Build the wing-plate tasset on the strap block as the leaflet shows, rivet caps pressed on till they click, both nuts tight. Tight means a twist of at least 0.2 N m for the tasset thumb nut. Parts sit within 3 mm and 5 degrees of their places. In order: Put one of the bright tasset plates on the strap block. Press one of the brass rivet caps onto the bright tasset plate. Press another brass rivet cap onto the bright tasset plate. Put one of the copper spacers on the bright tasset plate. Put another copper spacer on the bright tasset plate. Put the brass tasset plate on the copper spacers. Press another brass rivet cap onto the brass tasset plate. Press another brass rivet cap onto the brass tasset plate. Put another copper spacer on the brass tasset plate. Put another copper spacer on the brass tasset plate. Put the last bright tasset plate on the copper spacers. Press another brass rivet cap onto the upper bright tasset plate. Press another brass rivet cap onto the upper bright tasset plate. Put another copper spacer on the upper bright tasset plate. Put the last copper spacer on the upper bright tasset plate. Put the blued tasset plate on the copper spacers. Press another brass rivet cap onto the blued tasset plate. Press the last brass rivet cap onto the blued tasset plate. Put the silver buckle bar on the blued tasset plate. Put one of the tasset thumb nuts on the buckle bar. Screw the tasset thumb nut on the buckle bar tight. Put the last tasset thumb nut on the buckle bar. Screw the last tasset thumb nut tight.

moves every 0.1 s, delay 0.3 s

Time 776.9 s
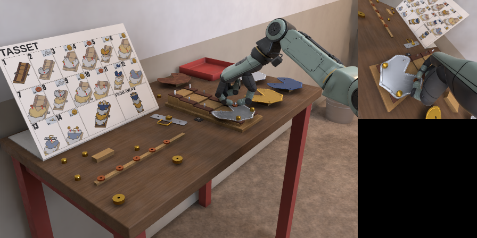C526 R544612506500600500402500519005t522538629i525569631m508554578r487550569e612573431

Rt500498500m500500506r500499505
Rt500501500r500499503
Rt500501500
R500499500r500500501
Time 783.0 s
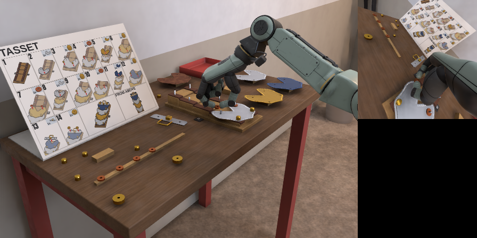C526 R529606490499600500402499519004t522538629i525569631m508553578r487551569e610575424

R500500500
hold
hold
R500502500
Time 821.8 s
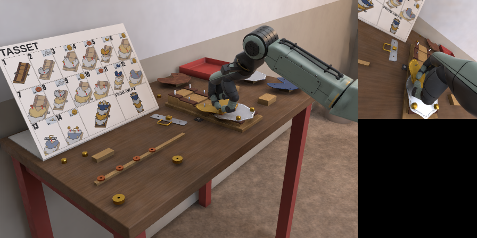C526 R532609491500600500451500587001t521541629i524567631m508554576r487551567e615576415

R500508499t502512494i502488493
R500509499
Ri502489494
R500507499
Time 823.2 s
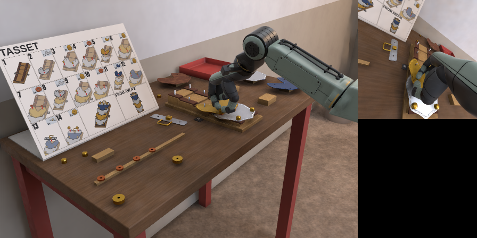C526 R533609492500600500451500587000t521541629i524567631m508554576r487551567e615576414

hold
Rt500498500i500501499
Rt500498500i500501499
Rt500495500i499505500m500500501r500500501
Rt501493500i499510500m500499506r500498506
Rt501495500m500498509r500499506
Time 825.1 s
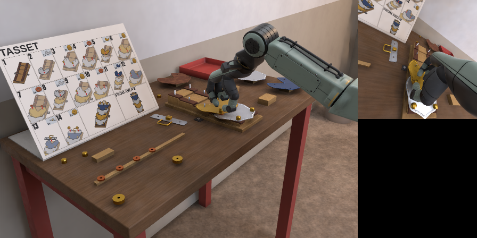C526 R532606491500600500451500587013t522534629i523578631m508553589r487549580e614576415

R462503466
R462503465t500499500
R463503465
R462503465
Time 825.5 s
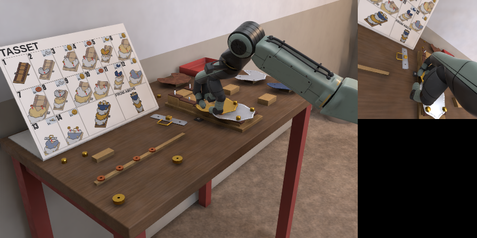C526 R517605477500600501452500587014t522534629i523579631m508553589r487549580e607575416

R462503465
R463504466
R468503470
R473502475
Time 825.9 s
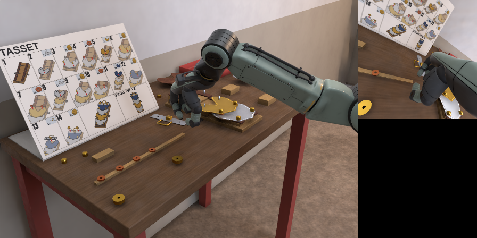C526 R500606462500600501452500587014t522533629i523579631m508553589r487549580e597573415

R480501481
R487501488
R494501494
hold
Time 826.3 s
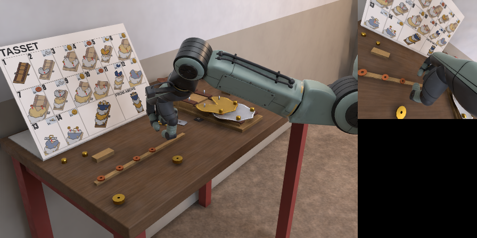C526 R487608449500600501452500587014t522533629i523579631m508553589r487549580e587570413

R500499500
hold
hold
R498505499
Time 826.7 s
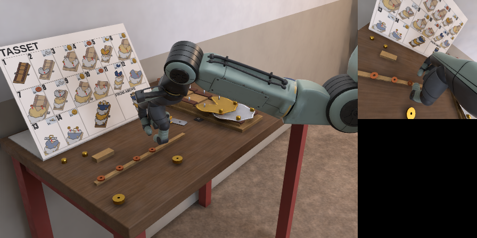C526 R484608447500600500451500587014t522533629i523579631m508553589r487549580e586570413

R497511498
R497516498
R498518499t500502500i500498500
R499515500t500505500i500494500
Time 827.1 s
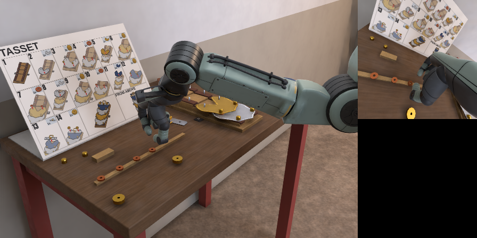C526 R484609447500600500451500587014t522533629i523579631m508553589r487549580e586570413

R500509500
R501504500i501494500
Rt500502500i501494500
Ri501494500
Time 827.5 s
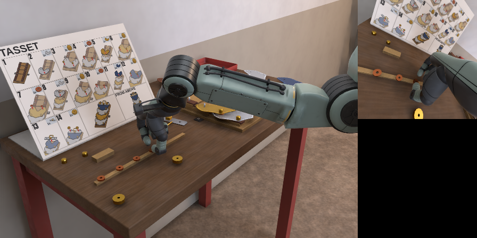C526 R483616446500600500451500587009t522536629i523576631m508553589r487549580e586570412

Rt500502500i501494500
Rt500499499i500499499
Rt500501498i500498498m500500498r500500498
Rt500503498i500497497m500499496r500500496
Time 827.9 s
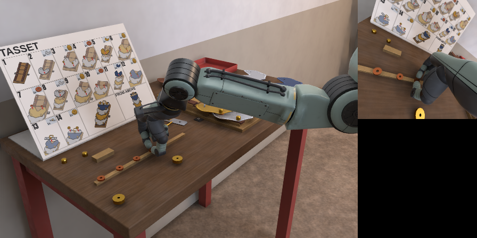C526 R483617446500600500451500587004t522538629i524569631m508553589r487549580e587570412

Rt501504499i501496499
Rm500500496r500500496
Rm500500496r500500497
R500499500m500500496r500500497
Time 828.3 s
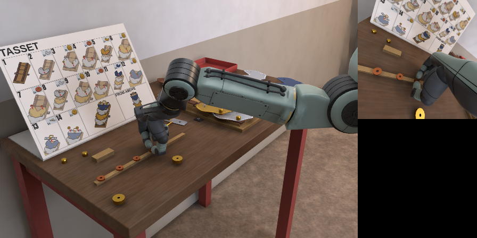C526 R483617446500600500451500587004t522538628i524568630m508553587r487549578e587570412

R500493500m500500496r500501497
R501486502500501500500
R509480513m500501497r500501497
R518478526500502500500
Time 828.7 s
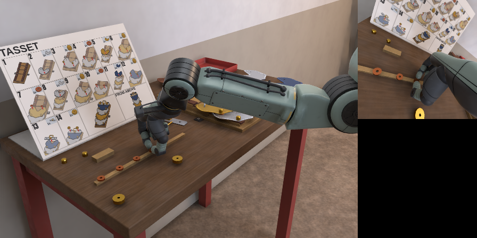C526 R483616446500600500451500587003t523538629i525568631m508552582r487549573e587570412

R526484536499503500500
R530492541500503499500
R531496543500503499500
R530497542500503500500
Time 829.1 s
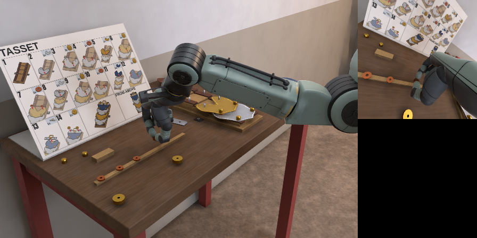C526 R487609452499600500453500588004t523538629i525568631m508553578r487550570e588571414

R531497543501504500500
R531497543501504499500
R531497543500503499500
R531497543500503500500
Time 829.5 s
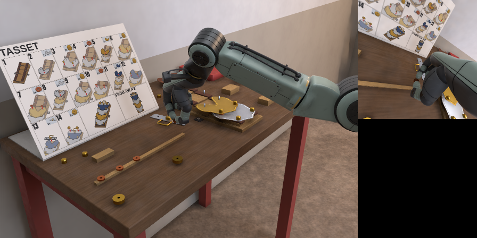C526 R500606470499600499457501590004t523538629i525568631m508553578r487550569e596572418

R531497543501504500500
R531497542501504500500
R530497542501503500500
R529498541501503499500
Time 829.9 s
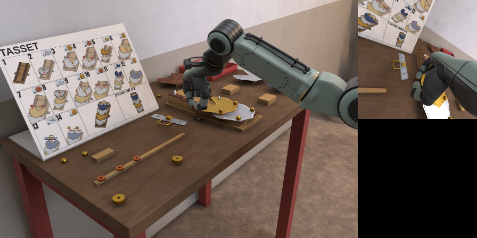C526 R514605490500600499462501592004t523538629i525568631m508553578r487550569e600573422

R525500535
R519501527501502500500
R512504516
R505507507
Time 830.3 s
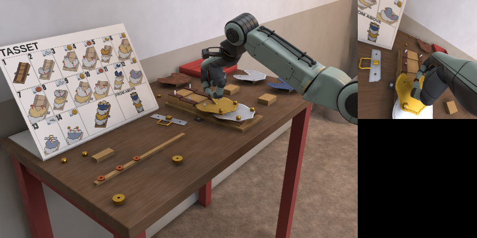C526 R528604508500600499466501594004t523538629i525568631m508553578r487550569e603573426

R502505502
hold
hold
hold
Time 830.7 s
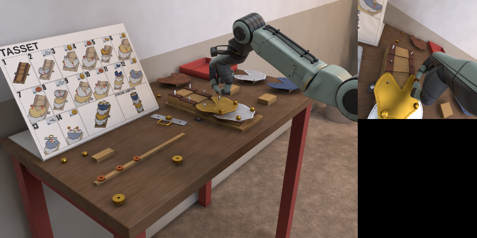C526 R534606516500600500468500595004t523538629i525568631m508553578r487550569e604573429

R500502500
R500504500
R500504500
R500503500
R500503500
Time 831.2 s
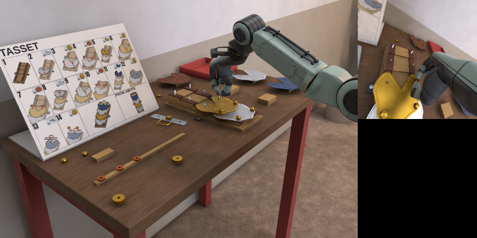C526 R534606517500600500468500595004t523538629i525568631m508553578r487550569e604573429

R500503500
hold
hold
hold
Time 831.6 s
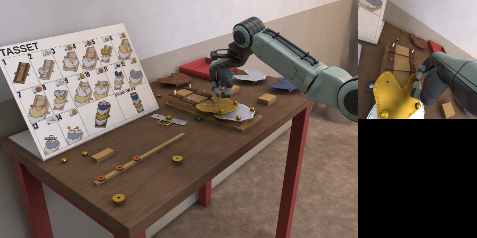C526 R534608517500600500468500595004t523538629i525568631m508553578r487550569e604573428

R500502500
R500504500
R500504500
R500503500
R500502500
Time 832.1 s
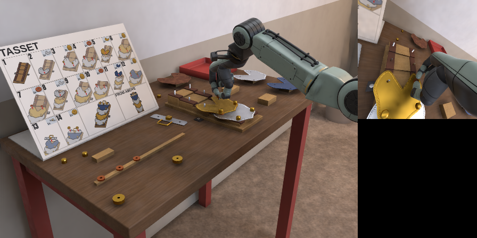C526 R534608517500600500468500595004t523538629i525568631m508553578r487550569e604573428

R500501500
hold
hold
Rt500502499i500498499
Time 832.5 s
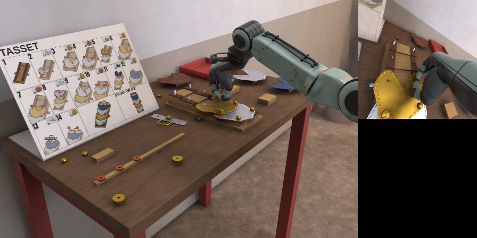C526 R534610517500600500468500595004t523538629i525568631m508553578r487550569e604573428

Rt499500500i500499500
Rt500499500i500501500
hold
Rt501498500i500502500
Rt500496500i499507500m500499505r500499505
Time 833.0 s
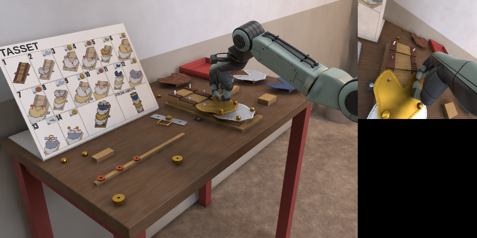C526 R534610517500600500468500595004t522537629i525568631m508553578r487550569e604573428

Rt500494500i499510499m500500507r500499507
Rt499495500i498509499m500499508r500499507
Rt500498500m500500506r500500505
Rt500501500r500500503
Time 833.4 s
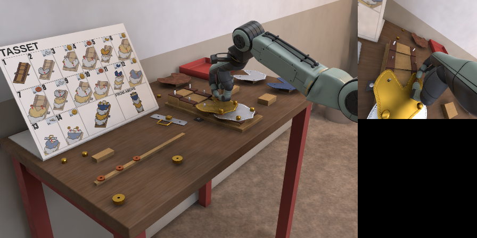C526 R534610517500600500468500595012t523533629i524575631m508552583r487549574e604573428

Rt500502500i500501500m500500502r500500502
R500499500
hold
R500499500
R499496499
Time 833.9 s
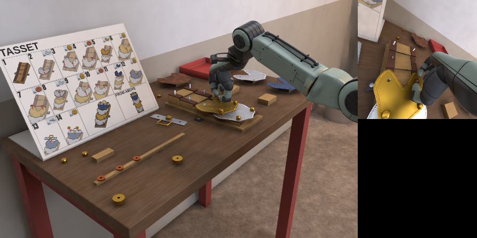C526 R534610517500600500468500595015t522532629i523580630m508552589r487549579e604573428

R498490497
R492488489500499500500
R482489475
R474493464500498500500
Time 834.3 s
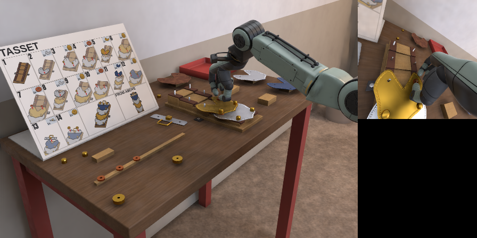C526 R534609516500600500468500595015t522532629i523580630m508552589r487549579e604573428

R470497459499497500500
R470500458499497499500
R470500458
R470500458499497500500
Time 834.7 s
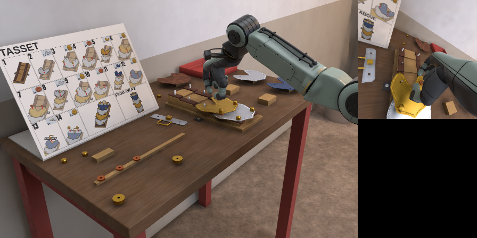C526 R525604504500600501466499594015t522532629i523580630m508552589r487549579e602573424

R469500458499496501500
R469500458500497500500
R469500458500497500500
R469500458499497500500
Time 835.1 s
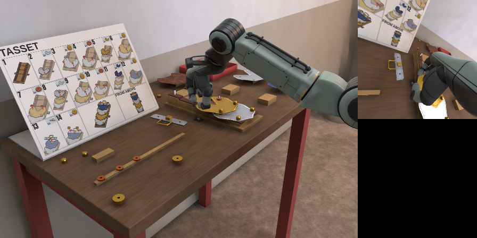C526 R513604488500600500462500593015t522532629i523580630m508552589r487549579e600573421

R470500458499497500500
R469499459499497501500
R469499458499497501500
R470500458499497500500
